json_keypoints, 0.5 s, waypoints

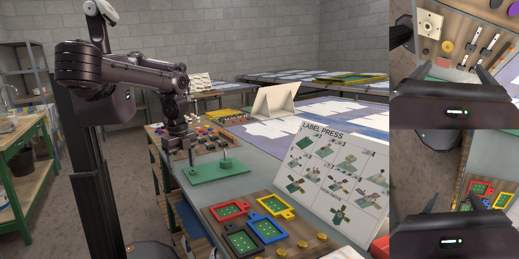R 353 -289 211, 0 0 -100, 82 57 0, 70. L 354 460 215, 7 -17 -98, 85 52 -4, 110. Base. Camera 429 -1051 575, -3 96 -29, 100 0 -9
{"right": {"points": [353.1, -288.7, 331.0, 316.3, -314.8, 211.1, 389.9, -263.1, 211.0]}, "left": {"points": [345.9, 480.5, 333.1, 409.0, 493.8, 212.8, 298.4, 425.7, 217.4]}, "base": [0.0, 0.0, 0.000]}

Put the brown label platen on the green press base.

{"right": {"points": [353.1, -289.0, 330.9, 316.2, -315.0, 211.0, 389.9, -263.2, 210.9]}, "left": {"points": [351.1, 420.9, 271.9, 418.3, 392.6, 156.6, 288.6, 400.0, 152.4]}}
